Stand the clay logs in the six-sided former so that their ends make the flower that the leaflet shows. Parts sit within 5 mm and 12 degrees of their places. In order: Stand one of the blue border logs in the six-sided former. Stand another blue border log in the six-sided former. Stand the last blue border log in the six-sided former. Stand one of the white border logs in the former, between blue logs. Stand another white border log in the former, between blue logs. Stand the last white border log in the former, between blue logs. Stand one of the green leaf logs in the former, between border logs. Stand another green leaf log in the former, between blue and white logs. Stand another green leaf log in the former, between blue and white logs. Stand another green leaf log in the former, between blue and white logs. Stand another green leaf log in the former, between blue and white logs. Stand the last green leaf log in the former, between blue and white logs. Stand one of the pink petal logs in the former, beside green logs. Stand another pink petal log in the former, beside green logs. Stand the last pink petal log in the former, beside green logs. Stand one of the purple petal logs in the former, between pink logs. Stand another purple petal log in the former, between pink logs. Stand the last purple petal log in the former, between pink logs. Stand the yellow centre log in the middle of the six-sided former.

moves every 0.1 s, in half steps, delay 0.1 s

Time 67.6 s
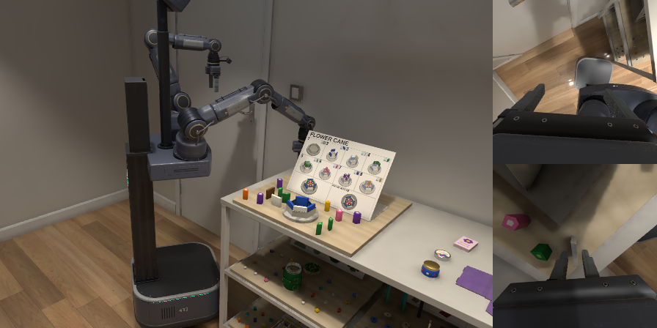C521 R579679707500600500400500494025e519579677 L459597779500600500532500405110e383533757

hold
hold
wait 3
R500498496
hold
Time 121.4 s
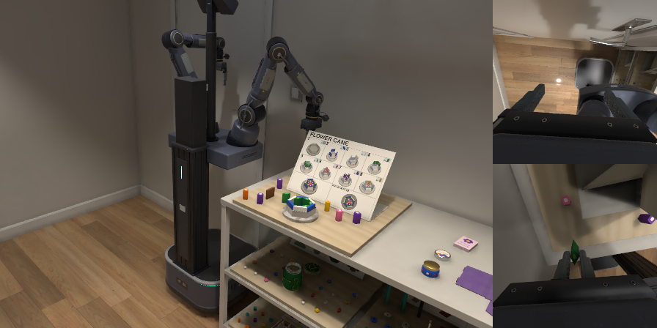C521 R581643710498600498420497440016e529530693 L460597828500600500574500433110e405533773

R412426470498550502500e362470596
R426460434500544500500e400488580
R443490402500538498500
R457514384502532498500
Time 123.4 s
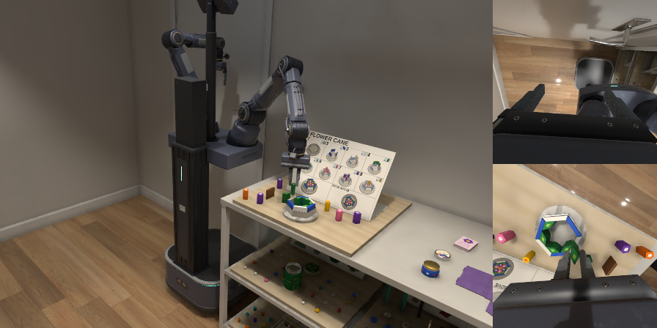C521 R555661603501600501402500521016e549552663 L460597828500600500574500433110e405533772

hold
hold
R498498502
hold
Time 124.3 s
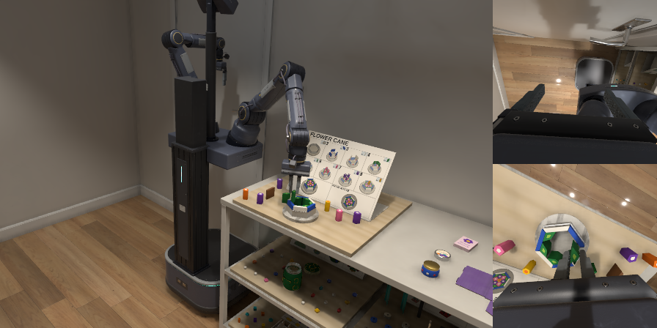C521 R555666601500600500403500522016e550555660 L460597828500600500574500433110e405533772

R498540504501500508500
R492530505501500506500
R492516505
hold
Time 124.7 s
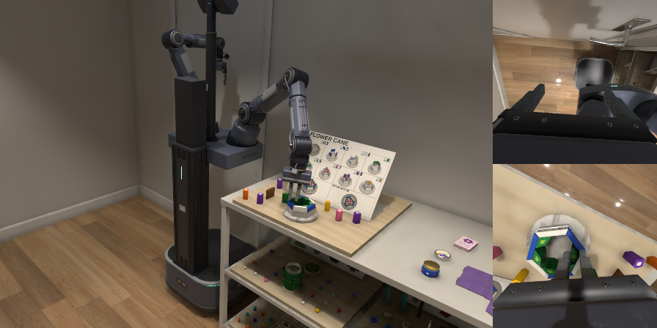C521 R555674602494600501403494522016e554561657 L460597828500600500574500433110e405533772

hold
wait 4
R498496502
hold
R498498502
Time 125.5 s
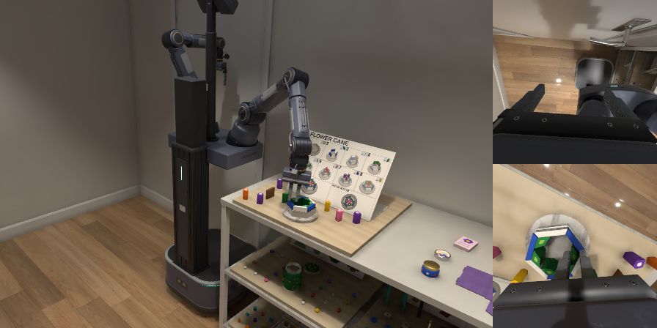C521 R555674602494600501403494522016e554561657 L460597828500600500574500433110e405533772

hold
R498498502500500500517
hold
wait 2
R498496502500502500500
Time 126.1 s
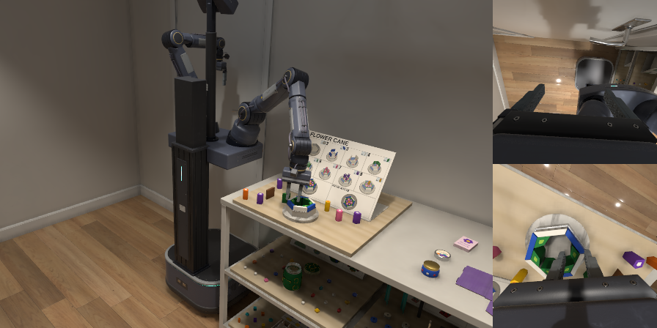C521 R555674602494600501403494522033e554561657 L460597828500600500574500433110e405533772

R497482512500516500500
R495470527498534498500
R494476541496556496500
R492490551496574496500
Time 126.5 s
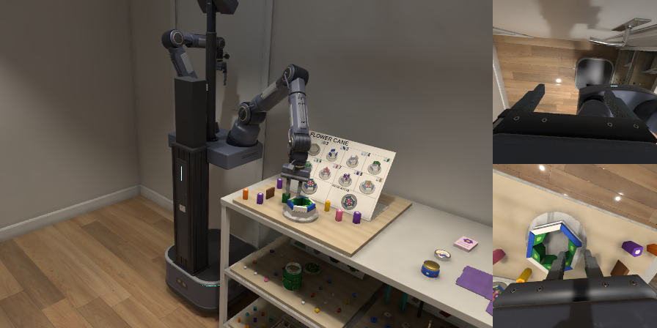C521 R554670607496600501410496544033e554556662 L460597828500600501574500433110e405533772

R490498557498580496500
R490500557498580496500
R490498557498580496500
R490500555498578496500
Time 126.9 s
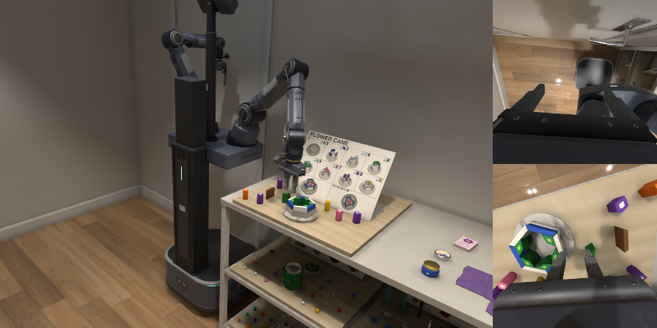C521 R552670617498600500443499582033e554553667 L460597828500600501574500433110e405533772

R491508547498566496500e496486517
R494514533500548498500
R496512517500526500500
hold
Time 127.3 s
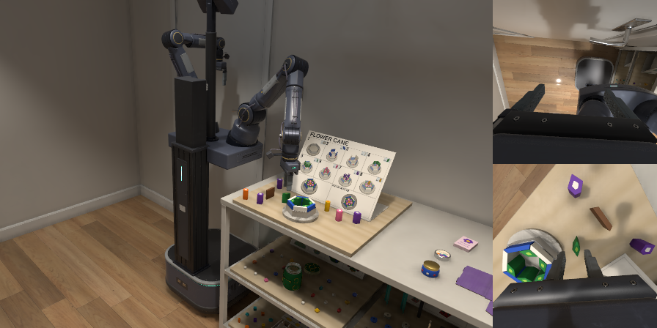C521 R551672625500600499483501599033e554550671 L460597828500600500574500433110e405532772

R498500502
hold
R498500502
R498514500502500500500
R498528500
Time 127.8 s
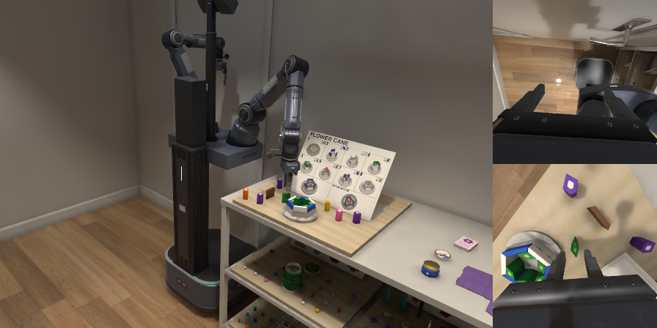C521 R551674626500600500484500599033e555551670 L460597828500600500574500433110e405532772

R498532500
R500526502
R500516502
hold
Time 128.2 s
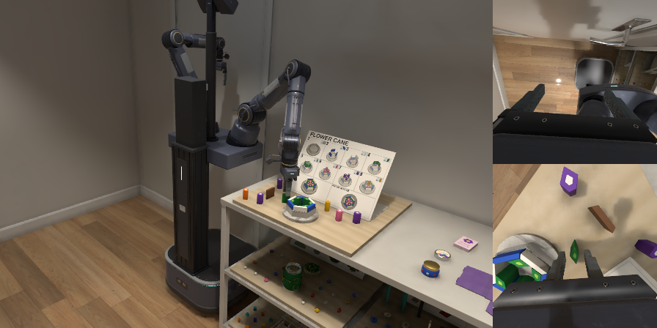C521 R551679626500600500484500599033e557554668 L460597828500600500574500433110e405532772

hold
hold
hold
R498498500500500500479
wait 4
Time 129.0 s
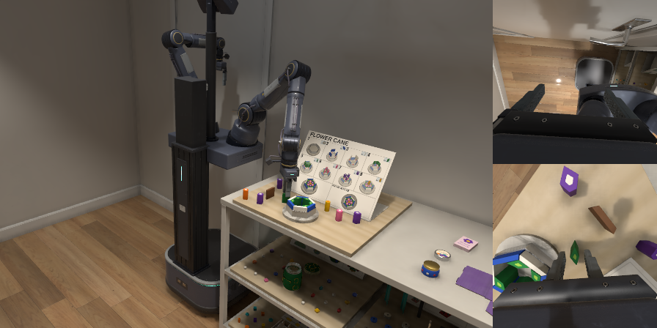C521 R551679626500600500484500599030e557555667 L460597828500600500574500433110e405532772

hold
R500492502
R500464502
R500432498
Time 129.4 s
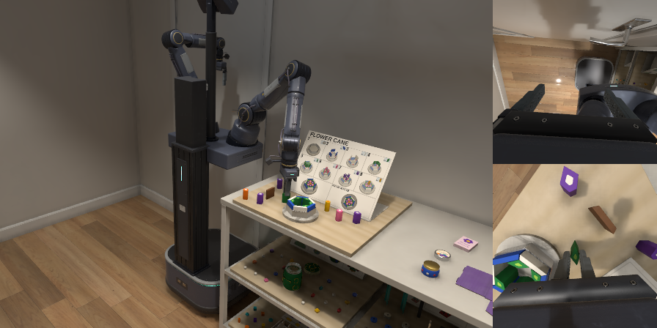C521 R551678626500600500484500599016e556553669 L460597828500600500574500433110e405532772

R503410490500508500500
R507412475500522500500
R518442442498548498500
R526478411498574498500
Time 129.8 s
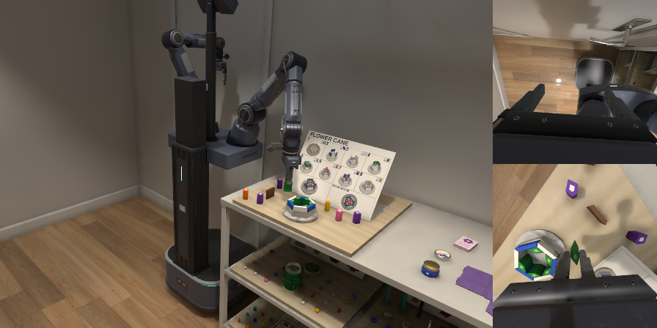C521 R552661622501600500495500600016e553546675 L460597828500600500574500433110e405532772

R526498394500588500500
R521502395500588500500
R510508410500572500500
R502516427500552500500
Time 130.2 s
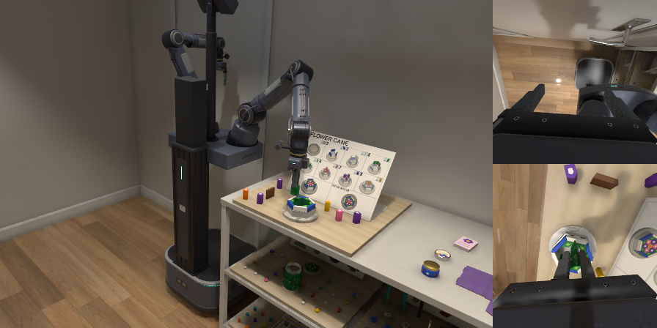C521 R557660601500600500553500585016e562561665 L460597828500600500574500433110e405532772

R498514460500528498500
hold
hold
hold
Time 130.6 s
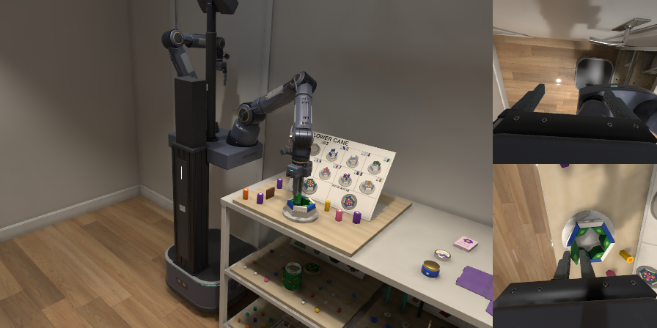C521 R557663593500600500567500574016e563566661 L460597828500600500574500433110e405532772

hold
hold
R502510502500500502500
R502522504
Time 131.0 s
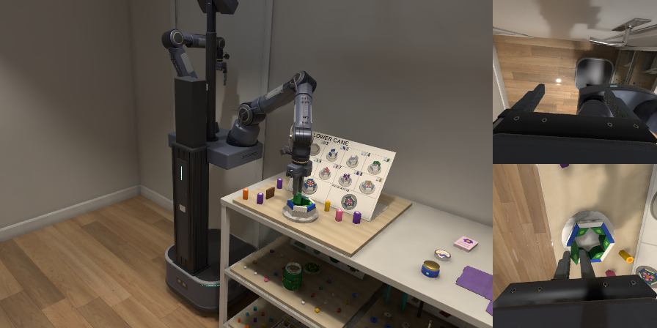C521 R557663593500600500567500574016e563566661 L460597828500600500574500433110e405532772

R505538506496500504500
R500544504495500507500e512518499
R498540502495498507500
R494530499494498505500
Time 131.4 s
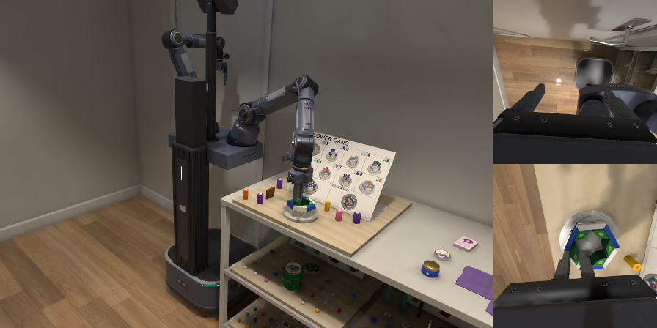C521 R558671594497600498567504574016e565569661 L460597828500600500574500433110e405533772

R496516498
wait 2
R498498500
R498498500500500500529
hold
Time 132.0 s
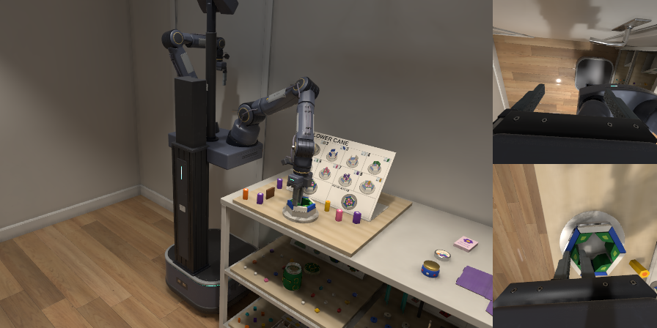C521 R558674594495600496566506575016e566571660 L460597828500600500574500433110e405533772

hold
hold
hold
hold
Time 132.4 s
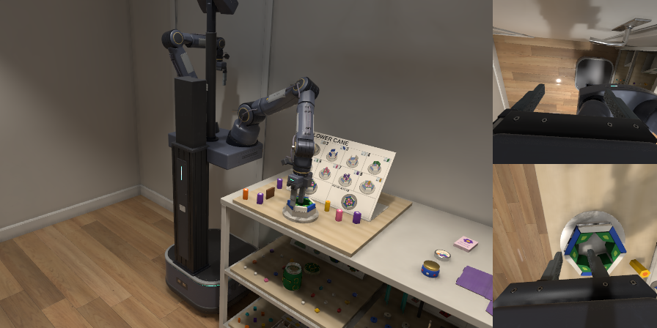C521 R557674593495600496566506575045e566572660 L460597828500600500574500433110e405533772

R498494504
R498472522500492500500
R497450545500482500500
R495438579502468502500
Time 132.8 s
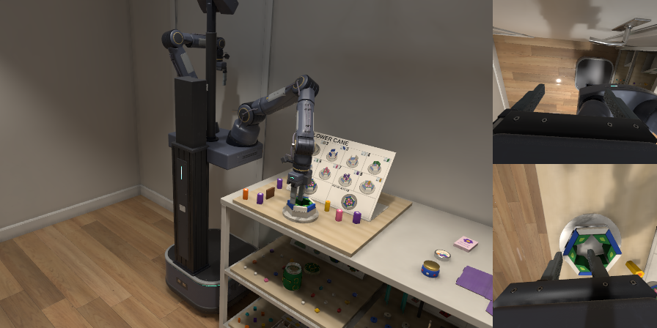C521 R557669598495600496562506578045e565565664 L460597828500600501574500433110e405533772

R492444606502456504500
R491444620504450504500
R491446620504450504500
R491444622504448504500
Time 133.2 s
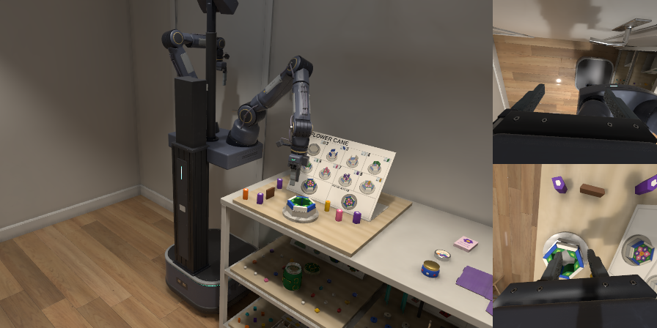C521 R556658620495600496533506594045e556546680 L460597828500600501574500433110e405533772

R489446622504448504500
R489446620504450504500
R491448620506450503500
R491446622506450503500e337460520
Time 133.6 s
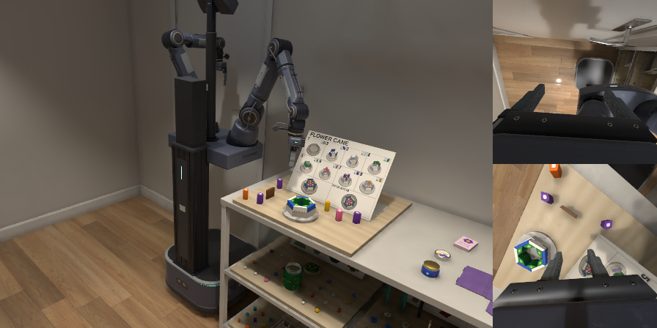C521 R554647646494600497496503600045e529530691 L460597828500600501574500433110e405533772

R491446620504450504500
R493448616502452504500
R499452619504450504500
R513466621504446504500
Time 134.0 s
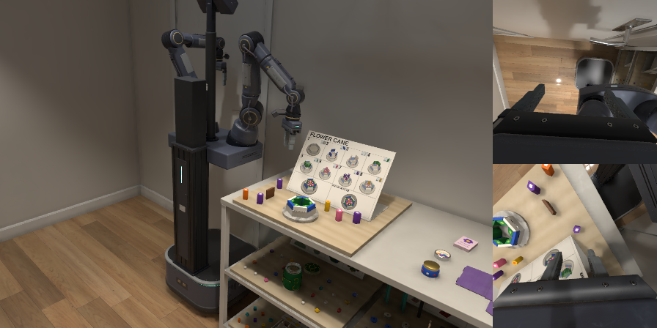C521 R553636670493600497461501592045e501528694 L460597828500600500574500433110e405532772

R532486621504444502500
R551508613504446500500
R568526607504448500500
R580538602502448500500
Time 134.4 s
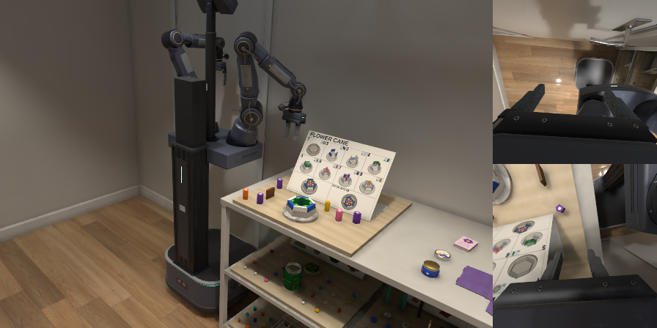C521 R563637694495600495428499570045e506529690 L460597828500600500574500433110e405533772

R585546593502448498500
R590556566504444498500
R596566534506440499500
R598576493508438499500
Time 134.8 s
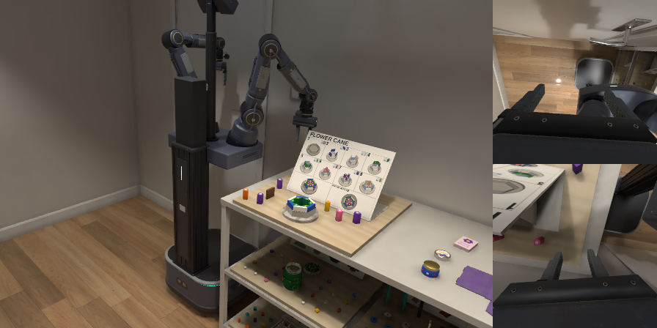C521 R581648707497600495407499536045e534532691 L460597828500600500574500433110e405533772

R590578460508442497500
R584578440508446497500
R581576437506448497500
R564568447504458498500
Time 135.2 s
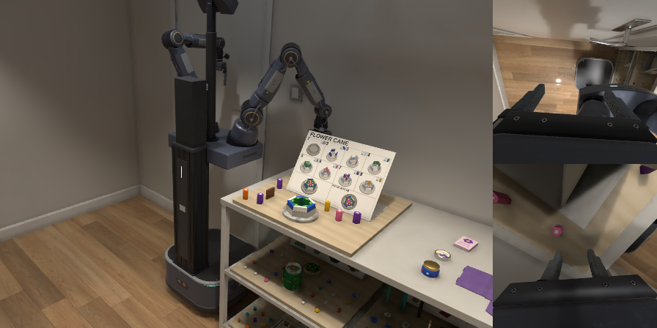C521 R597662699498600499400498500045e551538693 L460597828500600500574500433110e405533772

R546558461504470498500
R524536479502484498500
R507512493
R500500498
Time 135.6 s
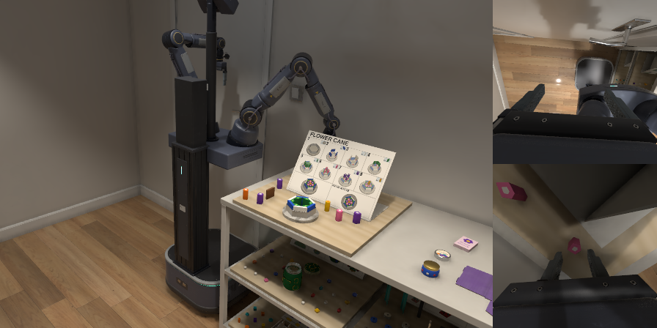C521 R605673692499600501402499481045e563548689 L460597828500600500574500433110e405532772

hold
hold
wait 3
R500500498
hold
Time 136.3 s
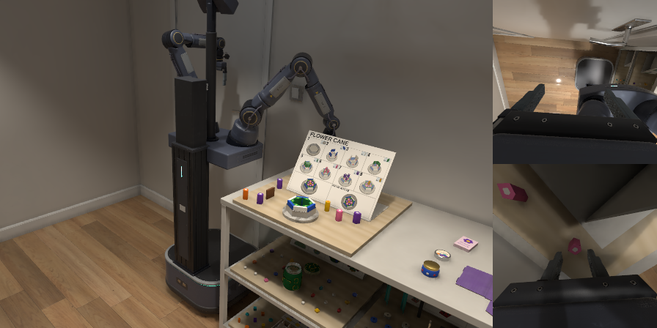C521 R605673692499600501402499482045e563548689 L460597828500600500574500433110e405532772

hold
hold
R498512502500494498500
R498526502500490498500
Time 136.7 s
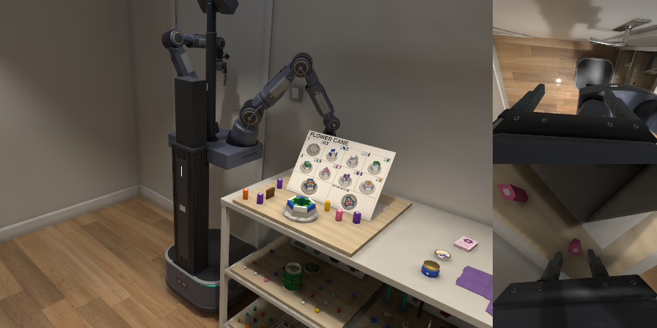C521 R606674692500600500402500480045e564549689 L460597828500600500574500433110e405532772

R498532500500492498500
R498526498
R498516500500498500500
R498504500
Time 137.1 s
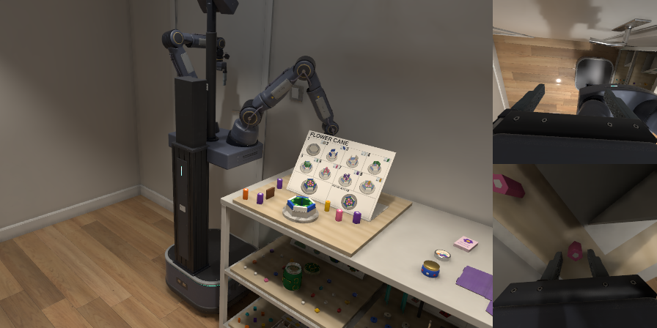C521 R605679692500600500403500477045e568552689 L460597828500600500574500433110e405532772

hold
hold
hold
R498498500500500500479
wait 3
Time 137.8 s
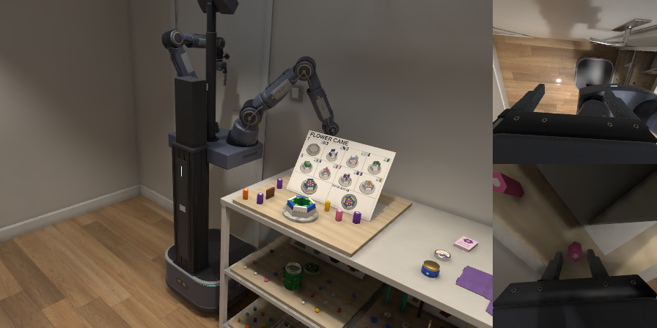C521 R605679692500600500403500476030e568552689 L460597828500600500574500433110e405532772

hold
hold
R498494500
R498466500
R500434500
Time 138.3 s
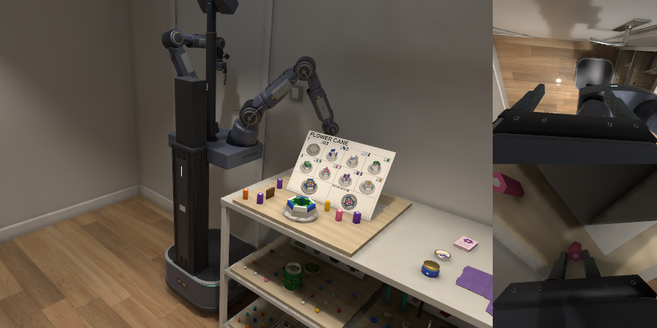C521 R605678692500600500403500476028e566550689 L460597828500600500574500433110e405533772

R500410500e441452496
R502398502500498500500e436454499
R517390504498492502500e442460504
R531382509496486502500e453470507
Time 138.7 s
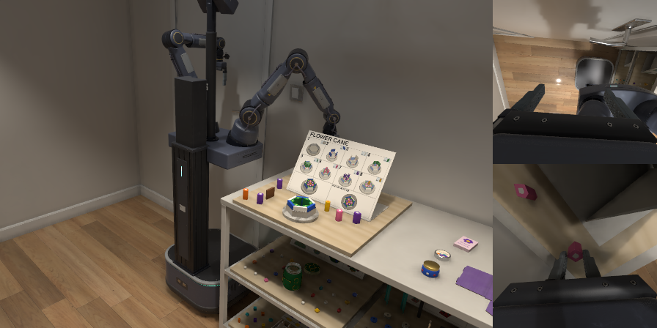C521 R606660692500600500403500475028e553541689 L460597828500600500574500433110e405533773

R537382510494482505500
R539380510494480505500
R537378504494480505500
R527382491496480502500
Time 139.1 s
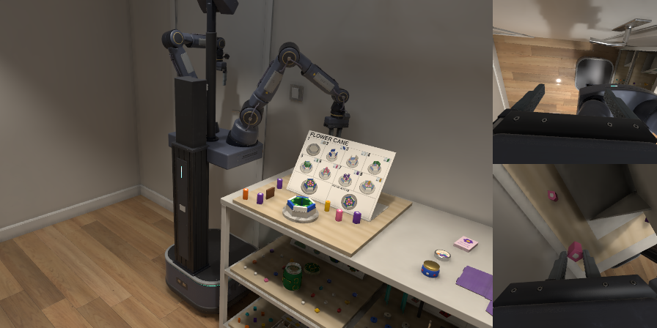C521 R613638694498600497407497464028e548538690 L460597828500600500574500433110e405533772

R504390461498480502500
R478408432502480502500
R458426408504480502500
R446444397504482502500
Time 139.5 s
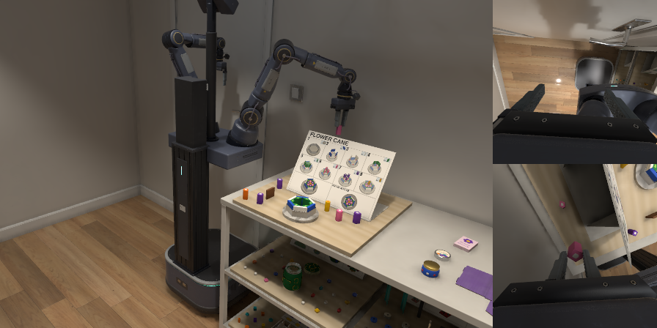C521 R615615687497600496413495451028e541534691 L460597828500600500574500433110e405533772

R440466394504482500500
R438486394504480500500
R438518398504474500500
R441546406502472500500
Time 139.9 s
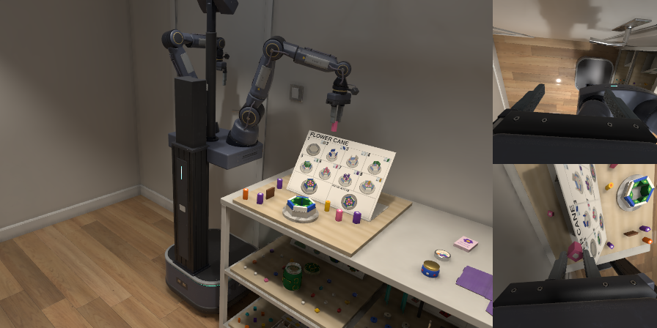C521 R601608663498600499422498438028e532531691 L460597828500600500574500433110e405533772

R442568412500472500500
R444576416500470500500
R444580416500470500500
R447580419500470500500
